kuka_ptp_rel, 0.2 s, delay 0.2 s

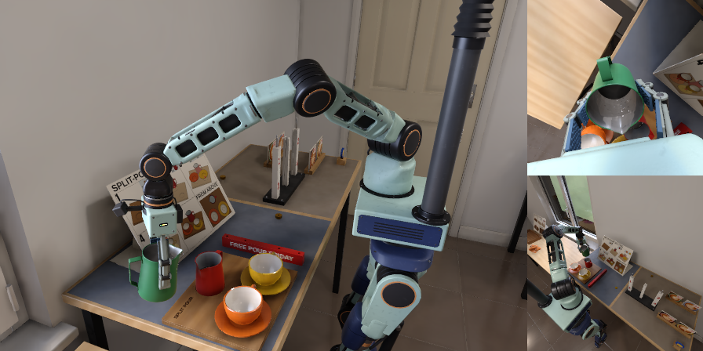R joints -57 57 -31 70 31 55 -21, 524 413 135, 7 4 -100, 70 -72 2, 87. Torso joints 439. Base. Camera 52 1048 734, 29 -86 -42, -95 -32 1

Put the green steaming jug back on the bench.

PTP_REL {A1 1.52, A2 -4.92, A3 -0.08, A4 4.70, A5 -2.27, A6 0.50, A7 -5.39}
GRIP(69.9)
